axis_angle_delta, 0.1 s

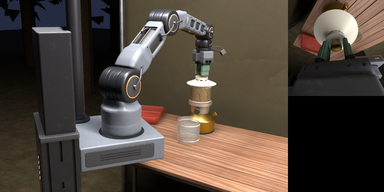R 555 300 285, -1 0 -100, 4 -100 0, 38. Base. Camera -268 -1052 588, 35 90 -26, 93 -36 1

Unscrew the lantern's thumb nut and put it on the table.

position: -0.1 -0.1 0.0; rotation: -0.01 -0.01 -1.00 28.5
